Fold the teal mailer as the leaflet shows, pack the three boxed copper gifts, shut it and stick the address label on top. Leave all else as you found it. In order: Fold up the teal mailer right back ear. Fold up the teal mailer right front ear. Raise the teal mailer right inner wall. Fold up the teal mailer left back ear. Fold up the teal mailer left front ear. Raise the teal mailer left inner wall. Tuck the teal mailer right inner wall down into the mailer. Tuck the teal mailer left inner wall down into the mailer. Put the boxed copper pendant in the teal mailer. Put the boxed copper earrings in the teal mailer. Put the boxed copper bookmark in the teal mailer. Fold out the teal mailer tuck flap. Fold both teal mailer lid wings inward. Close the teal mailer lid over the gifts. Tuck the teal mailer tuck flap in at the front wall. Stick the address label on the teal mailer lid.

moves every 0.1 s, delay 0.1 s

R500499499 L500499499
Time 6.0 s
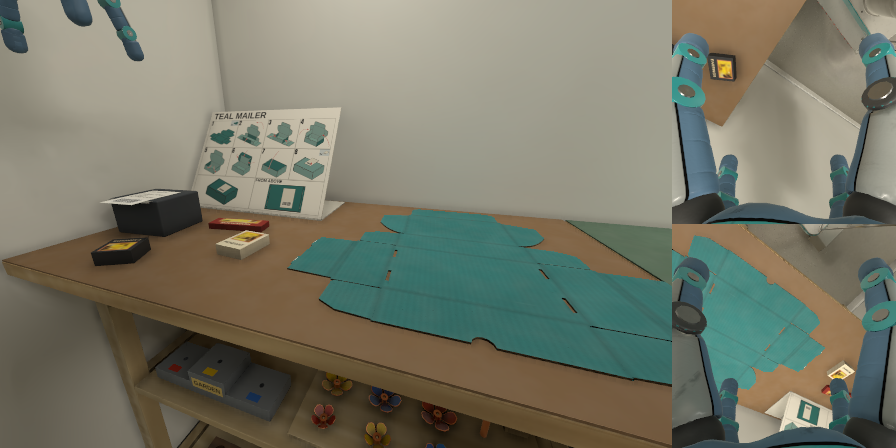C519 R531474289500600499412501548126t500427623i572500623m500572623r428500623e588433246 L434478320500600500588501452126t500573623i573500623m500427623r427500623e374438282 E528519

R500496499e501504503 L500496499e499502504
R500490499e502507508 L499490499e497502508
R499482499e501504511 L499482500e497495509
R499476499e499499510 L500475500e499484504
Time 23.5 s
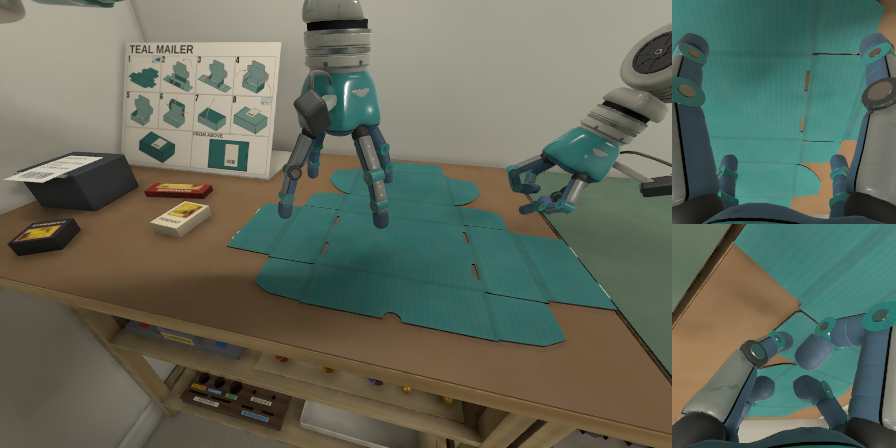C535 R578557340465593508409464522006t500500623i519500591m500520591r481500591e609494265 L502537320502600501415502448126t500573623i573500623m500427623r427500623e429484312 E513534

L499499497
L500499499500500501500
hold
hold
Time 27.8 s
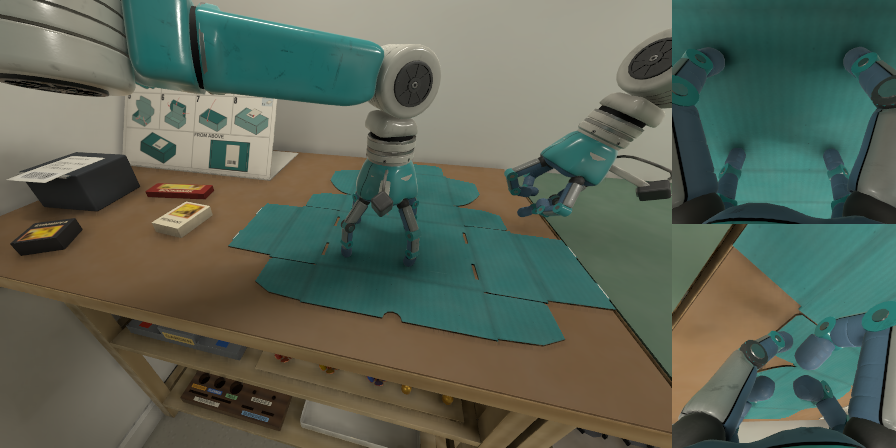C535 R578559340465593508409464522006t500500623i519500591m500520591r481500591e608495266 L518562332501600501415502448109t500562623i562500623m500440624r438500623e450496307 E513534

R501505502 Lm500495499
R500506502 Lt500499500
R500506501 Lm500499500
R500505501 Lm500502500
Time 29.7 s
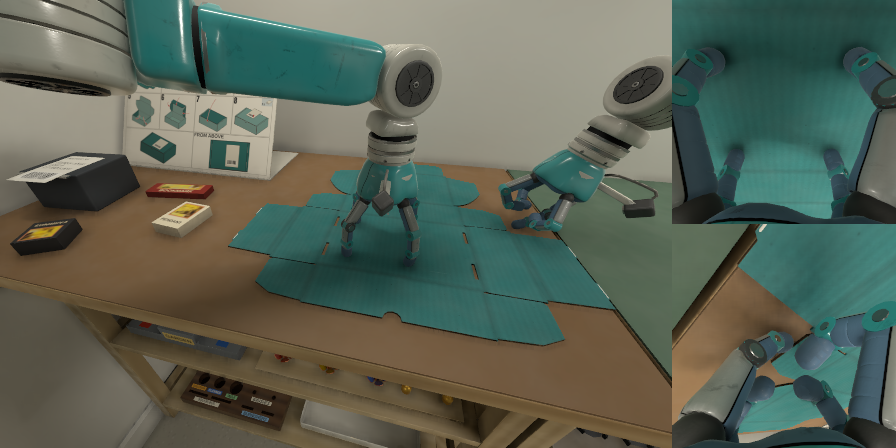C535 R578564341465593508409464522006t500500623i519500591m500520591r481500591e605498267 L518562332501600500415501448110t500562623i561500623m500438623r438500623e451496307 E513534

R497499503500501500500t500499501
R496499503
R496500502
R496500502t500501500 Li503500501r501500500
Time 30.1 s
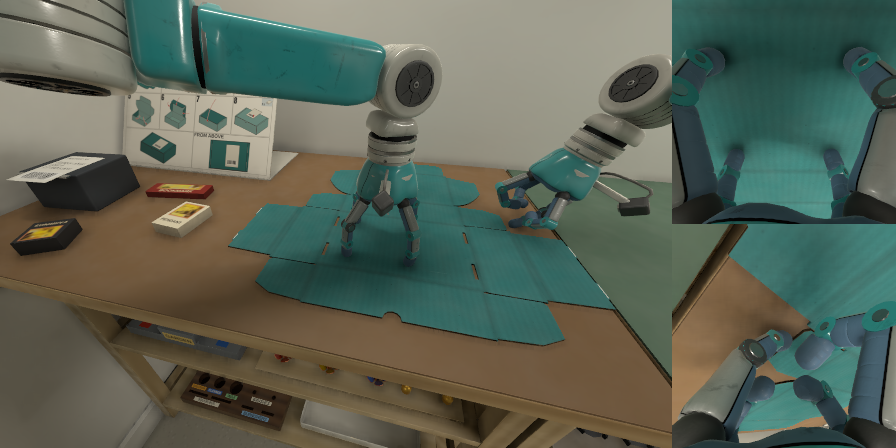C535 R576564341465593509409464522007t500499624i519500591m500520591r481500591e604498267 L518562332501600500415501448110t500562623i561500623m500438623r438500623e451496307 E513534

R496500502
R496500502
R495500502 Lm500501501
R494500502t500500499 L499514498r500500501
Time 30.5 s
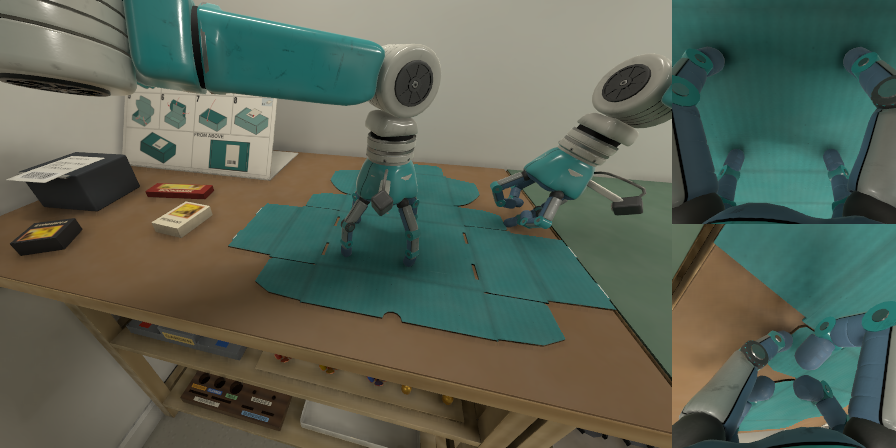C535 R575564342466594509409465523007t500499624i519500591m500520591r481500591e604498268 L518562332501600500415501448110t500562623i562500623m500438623r439500623e451496307 E513534

R501501501
R502501500t500502498 Li502500500
Rt500502499
hold
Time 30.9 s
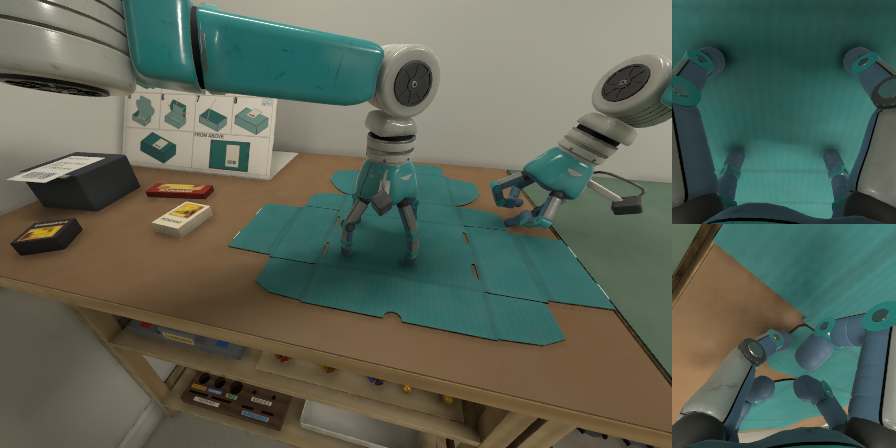C535 R575564342466593509409464522007t500500623i519500591m500520591r481500591e604498267 L518562332501600500415501448110t500562623i562500623m500438623r439500623e451496307 E513534

hold
hold
R497502502 Lm500501500
R495504503499499501500
R494504503 Lt500499500
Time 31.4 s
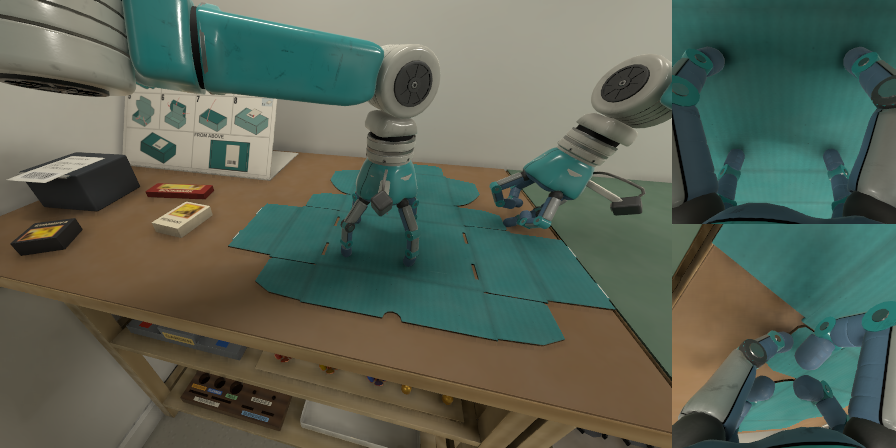C535 R575564342465593508409464522006t500500623i519500591m500520591r481500591e603498268 L518562332501600500415501448110t500562623i562500623m500438623r439500623e450497307 E513534

R493503503t500499501 Lr499500501
R493500502500500500500
R493497502500500498500
R492491503499499494500
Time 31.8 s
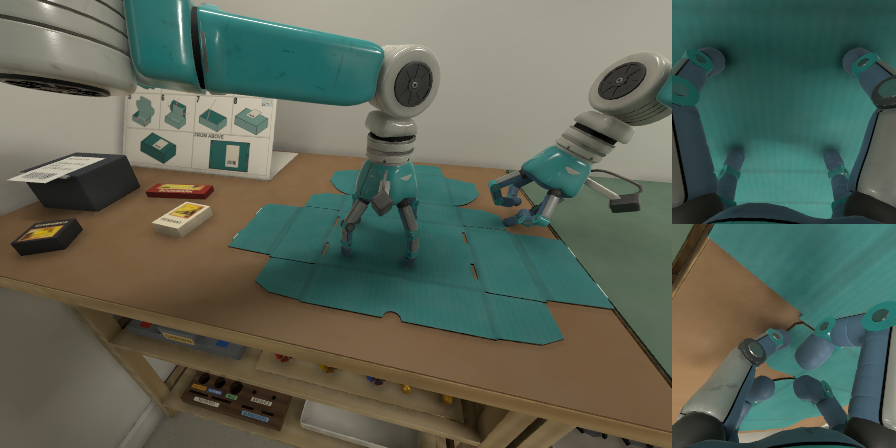C535 R574563342467594508409466523010t500497625i519500591m500520591r481500591e603497268 L518562332501600500415501448110t500561623i562500623m500438623r438500623e451496307 E513534

R490484503498499491500t500504498 Lr500500501
R488480504497500489500
R485481504497500488500
R481482505496500487500 Lt500501500
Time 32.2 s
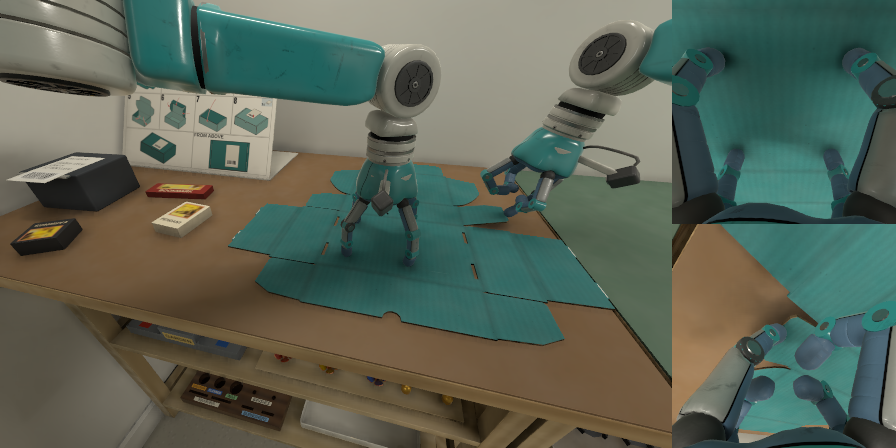C535 R571556343483598504404483523014t500493627i519500591m500520591r481500591e599491272 L518562332501600500415501448110t500561623i562500623m500438623r438500623e451496307 E513534

R478484506496500486500t500509496
R476487506496499486500
R477491506497499488500t500511495
R483497504498500492500t500513494
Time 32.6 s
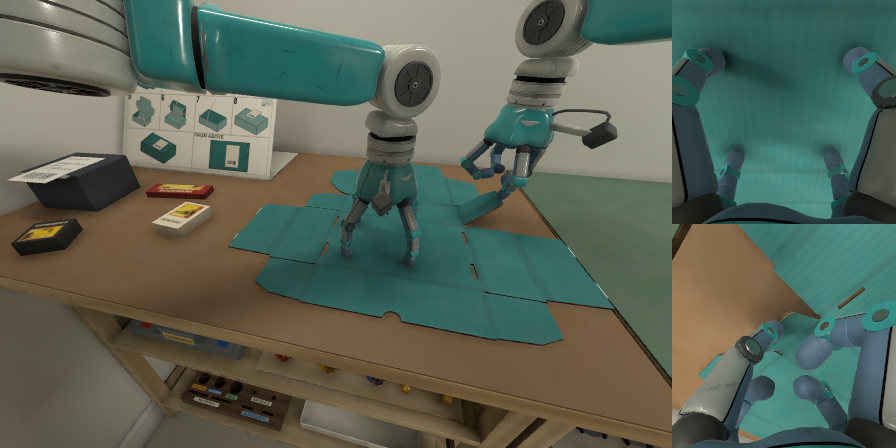C535 R564549345505600498403505524016t500490628i519500591m500520591r481500591e586484279 L518562332501600500415501448110t500562623i561500623m500438623r438500623e451496307 E513534

R492501502t500514493
R507500499501499507500t500515492
R522499495503499516500t500515491 Lm500502500
R535510493504500519500t500507495
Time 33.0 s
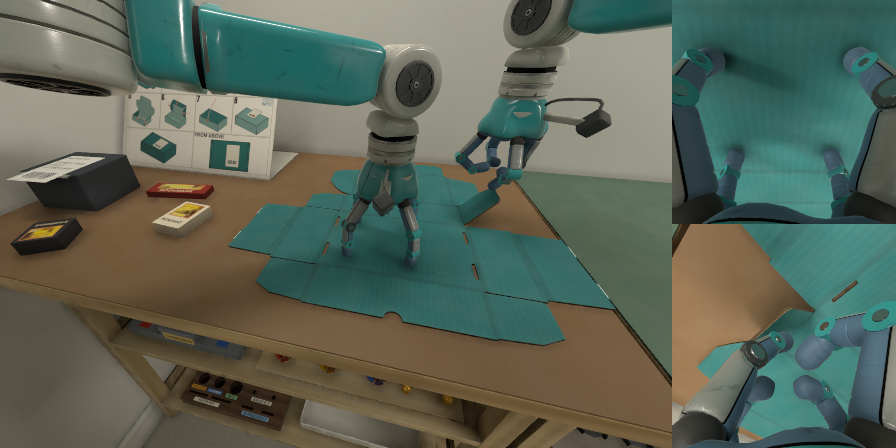C535 R569548343494600501403494523000t500507619i519500591m500520591r481500591e593485276 L518562332501600500415501448110t500562623i562500623m500438623r438500623e451496307 E513534

R537525493505500519500t500497502e542520476
R524539496505500519500t500493504e524527480 Li503500501
R508541499504500519500t500493504 Lm500501501
R496527502504500519500
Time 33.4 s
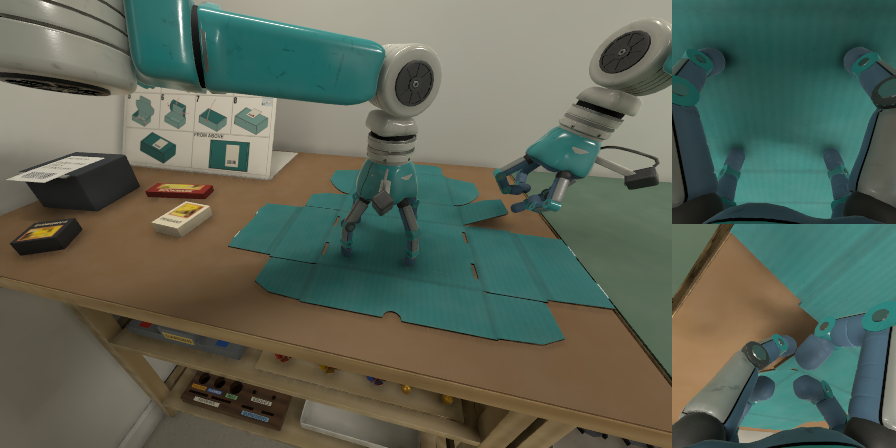C535 R576562341469595507408468522005t500502622i519500591m500520591r481500591e604496268 L518562332501600500415501448110t500562623i562500623m500439623r438500623e451496307 E513534

R489508504504500517500 Li503500500
R483488505503500512500
R478476506501500507500
R471472508500500501500
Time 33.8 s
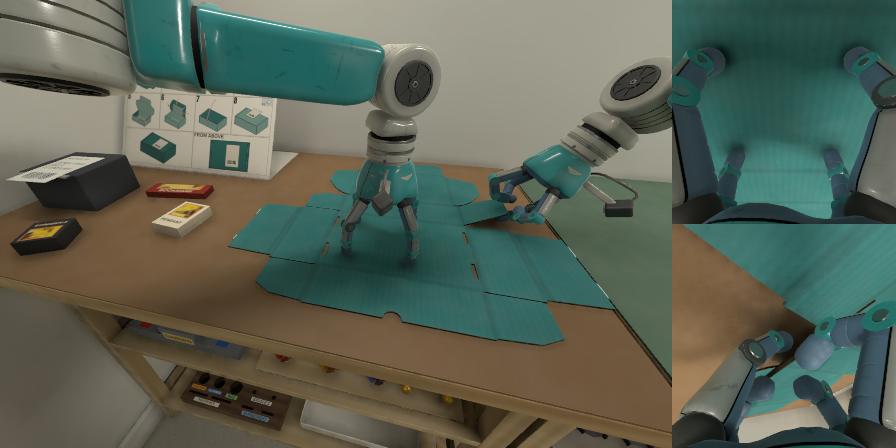C535 R568559343451587511416450520007t500500623i519500591m500520591r481500591e604499267 L518562332501600500415501448110t500562623i562500623m500439623r438500623e451496307 E513534

R464477509499500497500 Lm500500501
R460490510498500494500 Lm500499500
R459504511498500492500
R465519510498500492500t500502500
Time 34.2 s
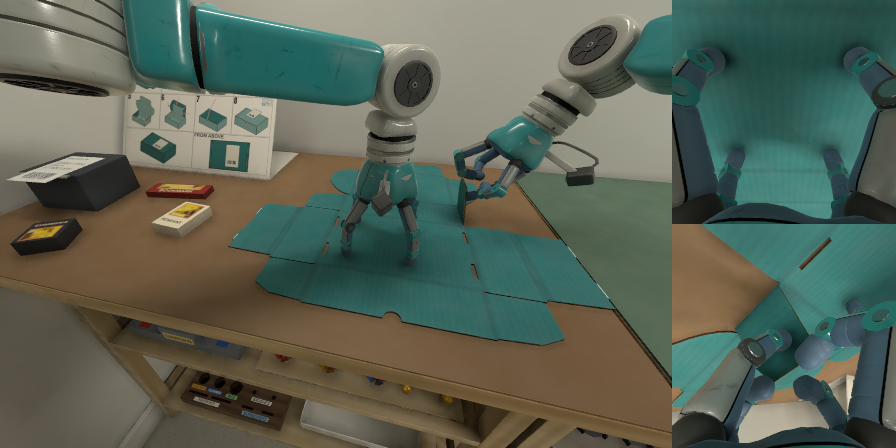C535 R552554347459591509412458521008t500499624i519500591m500520591r481500591e593495274 L518562332501600501415501448110t500562623i562500623m500439624r438500623e450496307 E513534

R474527507499500493500
R486519504t500502500
R497503501
R504480499e514489501
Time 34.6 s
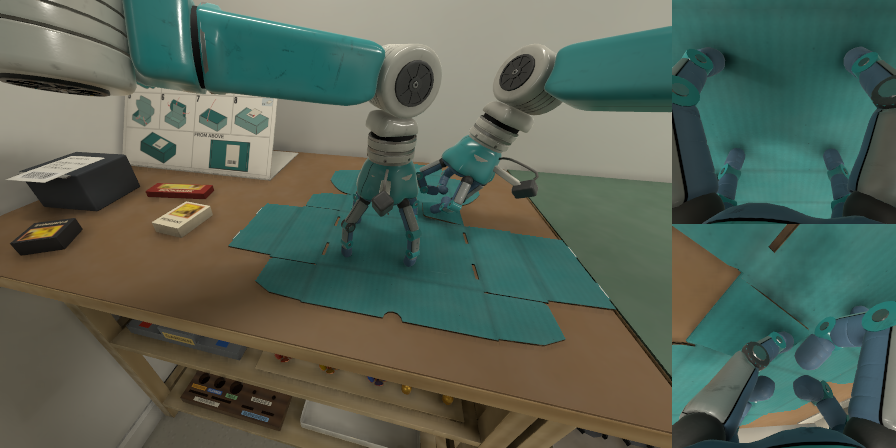C535 R545561349464593508409463522005t500501623i519500591m500520591r481500591e583497276 L518562332501600501415501448110t500562623i562500623m500439623r438500623e451496307 E513534

R507462496e526482499
R514460487499500500500t500499500e537483493 Li504500500
R522466477 Lm500499499
R526477468t500499500
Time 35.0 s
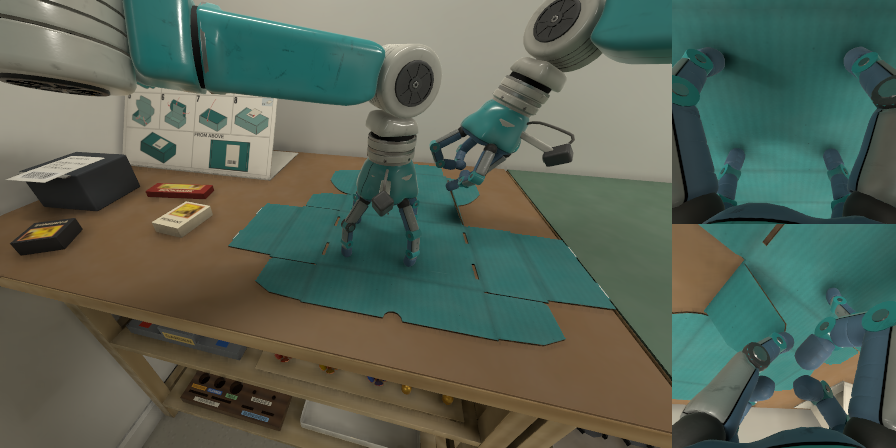C535 R551545343465593508409464522006t500501623i519500591m500520591r481500591e599489273 L518562332501600501415501448110t500562623i562500623m500439623r438500623e451496307 E513534

R525486462 Lm500498499
R521499458 Lm500499500
R518508457 Lr499500500
R516513456 Lm500501501r499500500
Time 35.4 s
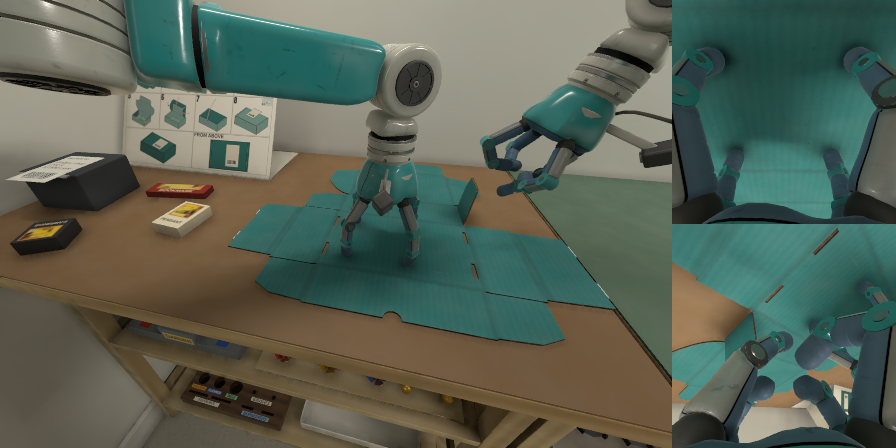C535 R561544322465593509409464522006t500500623i519500591m500520591r481500591e618490260 L518562332501600500415501448111t500562623i562500623m500437623r438500623e451496307 E513534

R515515457e529502468 Lr499500500
R514517457 Li503500500
R511519458
R506522461
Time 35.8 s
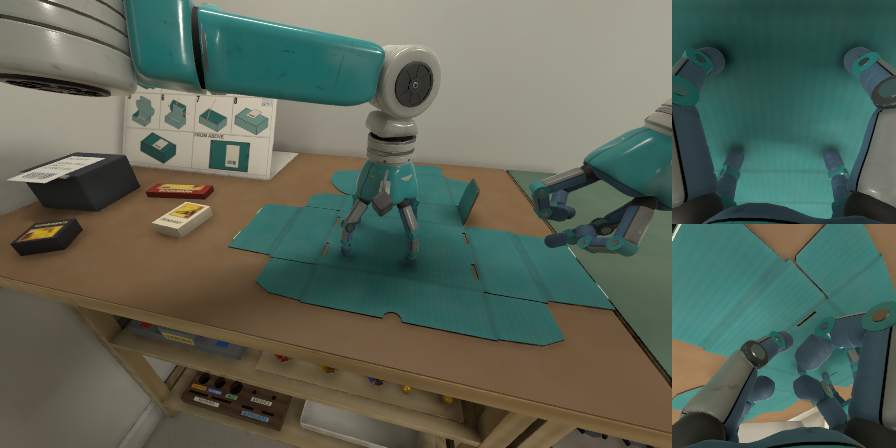C535 R566552303465593509409464522006t500500623i519500591m500520591r481500591e630492245 L518562332501600500415501448111t500562623i562500623m500437623r438500623e451496307 E513534

R503524464
R501524474
R500522484 Lt500499500m500502500
R500513493
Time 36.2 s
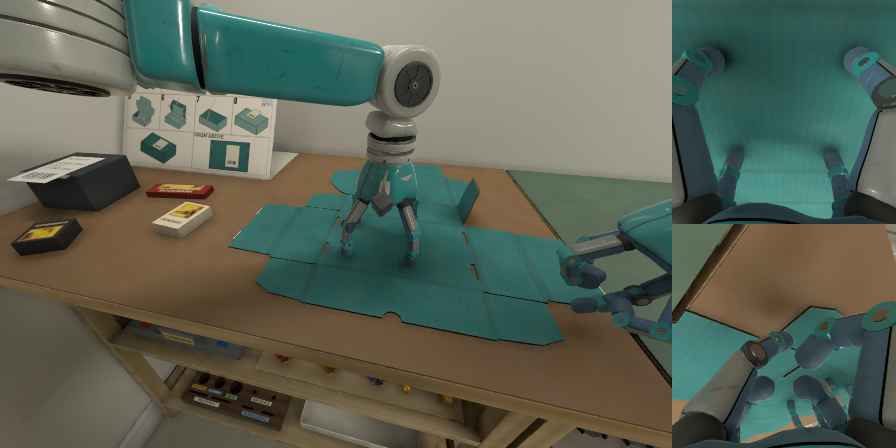C535 R566561293464593508410463522006t500500623i519500591m500520591r481500591e633496237 L518562332501600500415501448111t500562623i562500623m500437623r438500623e451496307 E513534

Lr500500501
hold
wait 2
Lm500502501
R501501503
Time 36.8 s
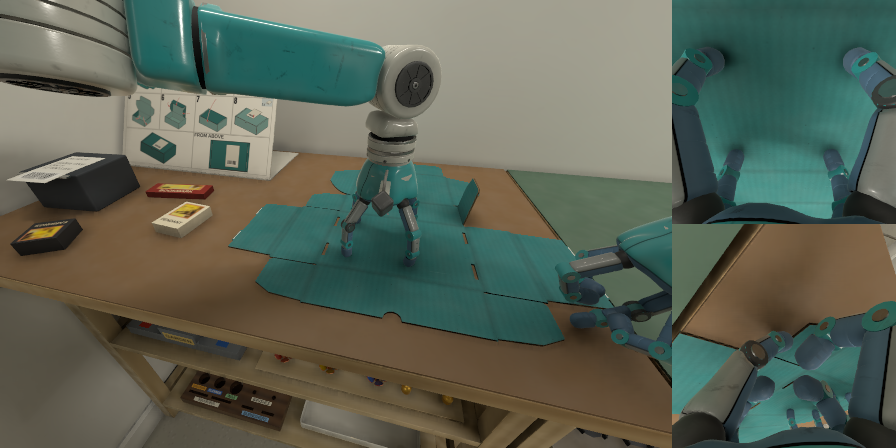C535 R566562292464593508410463522006t500500623i519500591m500520591r481500591e633496236 L518562332501600500415501448110t500562623i562500623m500438623r438500623e451496307 E513534

hold
R501501502
Li503500501
Lm500503501
hold
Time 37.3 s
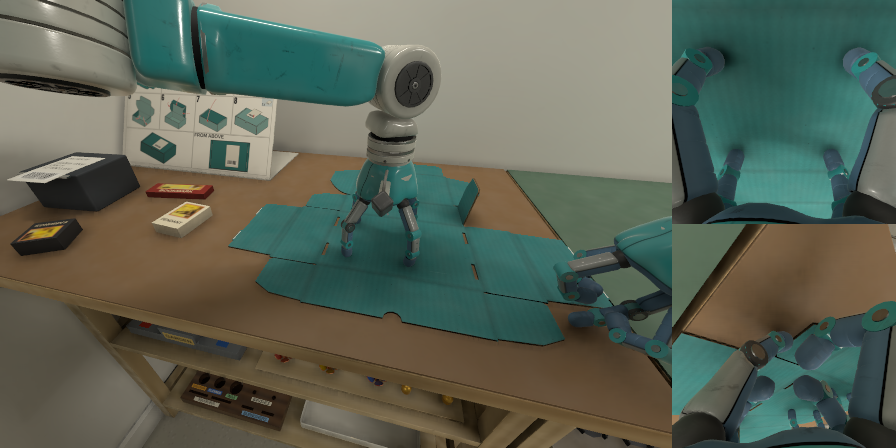C535 R566563293464593508410463522006t500500623i519500591m500520591r481500591e633497237 L518562332501600500415501448110t500561623i562500623m500438623r438500623e451496307 E513534

R500501500
R499502499500500499500
R499503499 Li503500500m500503500
R500504500
R501506501
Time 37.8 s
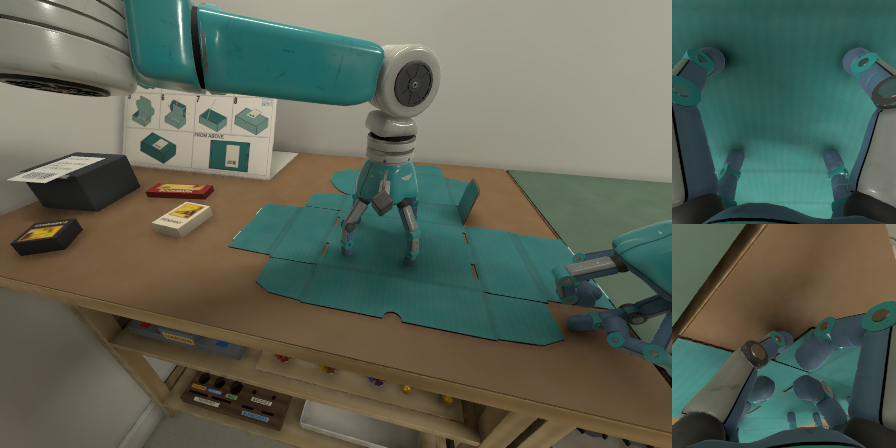C535 R566564292465593508409464522006t500500623i519500591m500520591r481500591e633497237 L518562332501600500415501448110t500561623i562500623m500438623r438500623e451496307 E513534

R500499501
R500498501t500497502
hold
Rt500499500
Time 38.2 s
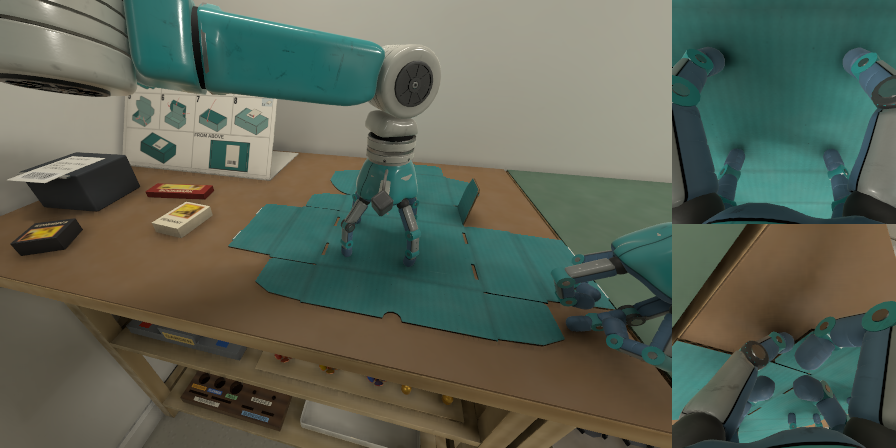C535 R566564292465593508409464522005t500501623i519500591m500520591r481500591e633497237 L518562332501600500415501448109t500561623i562500623m500439623r438500623e451496307 E513534

Lm500501501r499500501
Li503500500
hold
R500499502t500499501
R498499502 Lm500501500
R497499502t500499501
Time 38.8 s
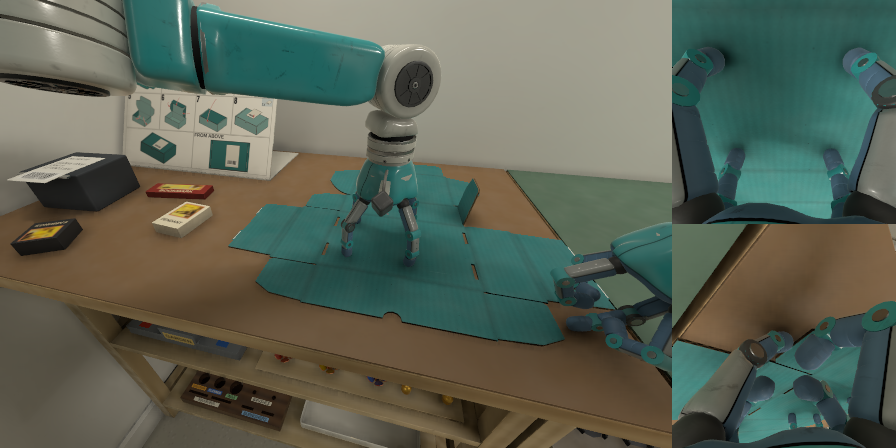C535 R565564293465593508409464522006t500500623i519500591m500520591r481500591e632497237 L518562332501600501415501448109t500561623i562500623m500439623r438500623e451496307 E513534

R496499502t500499500
R496499502
R496500502 Lm500501500
R496500502t500501500 Lm500500501
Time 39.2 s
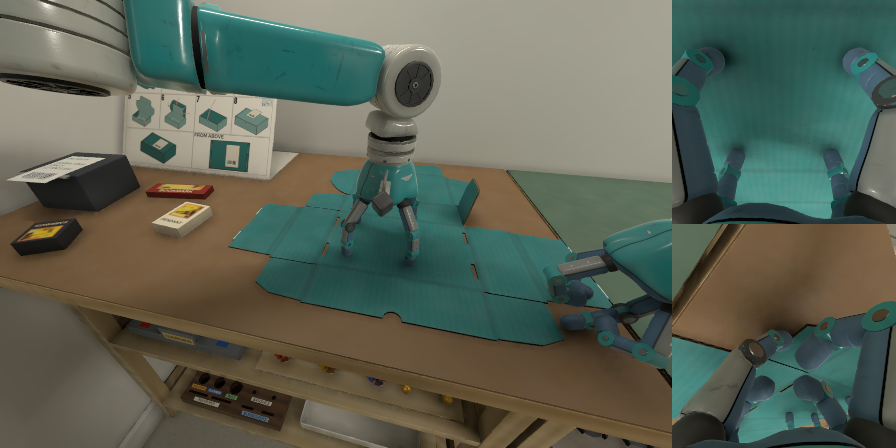C535 R564564293465593508409464522007t500499623i519500591m500520591r481500591e632498238 L518562332501600501415501448109t500561623i562500623m500439623r438500623e451496307 E513534

R496500503 Lm500500501
R496500503 Lm500499500
R501500501
hold
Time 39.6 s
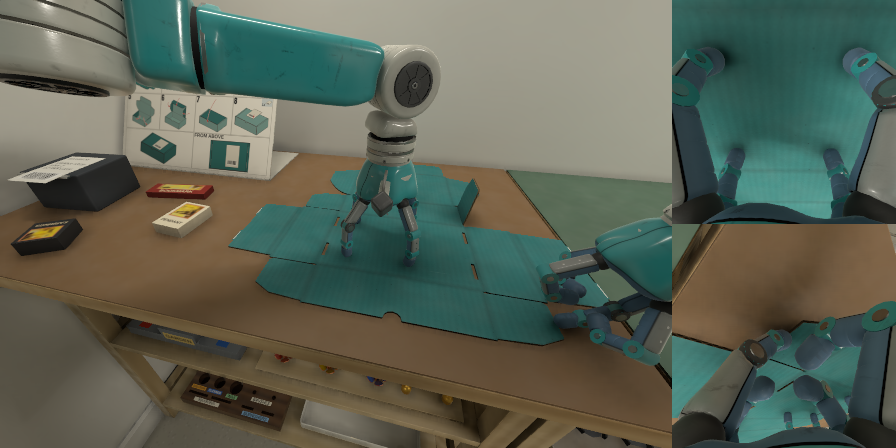C535 R563563293465593508409464522007t500499624i519500591m500520591r481500591e631498239 L518562332501600501415501448109t500561623i562500623m500439623r438500623e451496307 E513534

Rt500501499
R500500501
hold
Lr499500500
R500500501
R497501502
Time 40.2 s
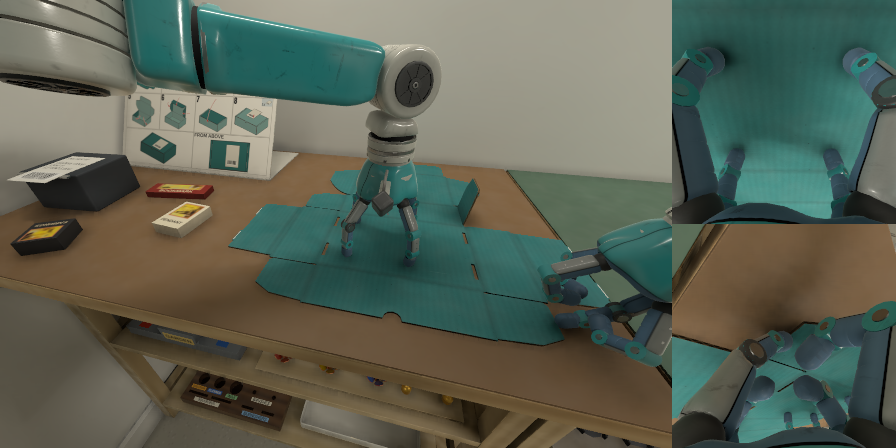C535 R563564293465593508409464522007t500500623i519500591m500520591r481500591e631498239 L518562332501600500415501448109t500561623i562500623m500439623r438500623e451496307 E513534

R495502502
R494503502
R494503502
R494500502500500500500t500502499
